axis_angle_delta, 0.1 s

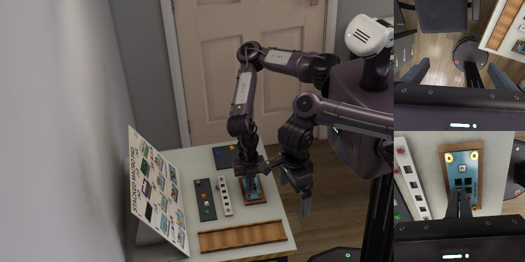R 353 -242 50, 0 0 -100, -97 22 0, 3. L 403 193 442, 0 0 -100, 0 -100 0, 110. Base. Camera 877 1077 1532, -20 -74 -65, -94 33 -9

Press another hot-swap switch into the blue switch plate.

right position: 0.0 0.0 -0.5; rotation: -0.04 -0.93 0.36 0.1; gripper: 0.0
left position: 0.0 0.0 0.0; rotation: -0.15 0.99 0.01 0.1
base: 0.0 0.0 0.0
